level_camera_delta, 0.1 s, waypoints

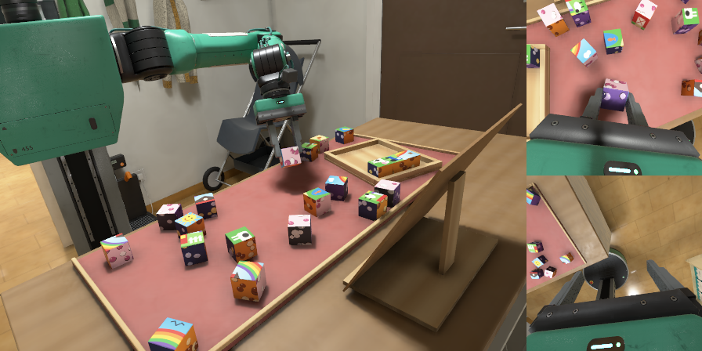R -500 54 374, 0 100 0, -89 0 -46, 110. L 26 284 765, 11 89 -44, -98 1 -22, 39. Base. Camera 385, -4 41 91, 99 11 0

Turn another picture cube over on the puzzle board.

R500500500 L501499498477500496496 B500500500
